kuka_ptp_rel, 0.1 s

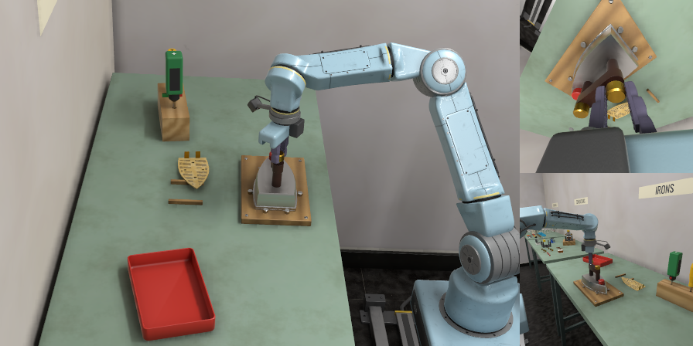R joints 66 35 69 87 -63 98 -172, 519 -201 146, -1 -1 -100, 53 85 -1, 23. Torso joints 374. Base. Camera 666 1386 1165, -5 -83 -56, -100 2 6

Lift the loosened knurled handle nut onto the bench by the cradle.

PTP_REL {A1 -0.99, A2 -0.64, A3 -1.28, A4 -1.38, A5 0.45, A6 1.14, A7 3.52}
GRIP(0.1)
